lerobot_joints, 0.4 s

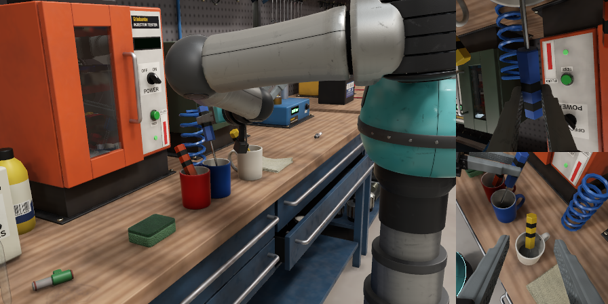R joints 102 109 -96 107 -61 64 -48, 345 -398 231, 55 45 -71, 64 -77 1, 56. L joints 85 0 -110 98 -2 -57 104, 461 -240 188, 74 -62 -27, 64 77 -1, 22. Torso joints 241. Camera 66 716 384, 32 -91 -26, -94 -33 -4
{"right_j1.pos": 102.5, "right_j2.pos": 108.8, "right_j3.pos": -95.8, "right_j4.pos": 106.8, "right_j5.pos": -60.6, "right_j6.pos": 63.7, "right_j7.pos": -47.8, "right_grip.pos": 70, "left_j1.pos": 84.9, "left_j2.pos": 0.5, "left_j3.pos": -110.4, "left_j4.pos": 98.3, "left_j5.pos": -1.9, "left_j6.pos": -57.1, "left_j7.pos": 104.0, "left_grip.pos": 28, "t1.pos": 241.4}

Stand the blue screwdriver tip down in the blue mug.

{"right_j1.pos": 102.5, "right_j2.pos": 108.8, "right_j3.pos": -95.8, "right_j4.pos": 106.8, "right_j5.pos": -60.5, "right_j6.pos": 63.8, "right_j7.pos": -47.8, "right_grip.pos": 70, "left_j1.pos": 79.2, "left_j2.pos": -0.1, "left_j3.pos": -113.3, "left_j4.pos": 94.7, "left_j5.pos": -8.9, "left_j6.pos": -56.4, "left_j7.pos": 106.8, "left_grip.pos": 1, "t1.pos": 240.9}
